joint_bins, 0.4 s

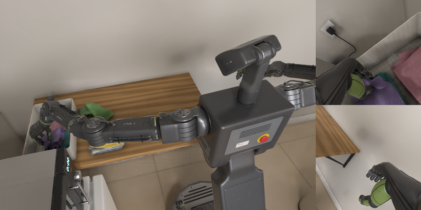R joints 56 94 -72 129 55 -27 32, 418 -313 1000, 24 9 -97, 90 36 26, 53, tips 15 13 125, 21 80 125, 4 80 125, -12 81 121, -27 83 110. L joints 71 75 -78 41 60 -62 62, 386 802 966, 0 -2 -100, -5 -100 2, 6, tips 8 -29 124, 23 -48 125, 4 -52 128, -13 -52 123, -29 -51 110. Torso joints 472. Base. Camera -444 442 1863, 68 -19 -71, -29 -95 -3

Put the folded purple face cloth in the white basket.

128 128 128 128 128 128 128 139 128 128 128 128 128 128 128 128 128 128 128 128 128 128 128 125 136 125 149 116 128 146 189 128 160 130 128 97 129 128 101 128 128 103 127 130 104 127 128 128 128 128
